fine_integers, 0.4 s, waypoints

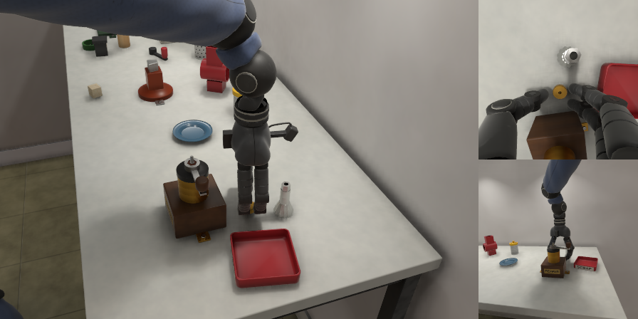R 781 -521 38, 0 0 -100, -43 -90 0, 35, tips 0 -29 176, 15 28 178, -15 28 177. Base. Camera 408 -1071 618, 43 68 -59, 85 -53 2
78101,-52068,3785,-30619,6948,-74,3492,0,-2920,17599,1517,2825,17779,-1517,2819,17742,0,0,0

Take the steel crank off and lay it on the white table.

76614,-52410,12147,-28356,13439,-35,2514,0,-2283,17489,1517,2267,17705,-1517,2322,17702,16,5,3
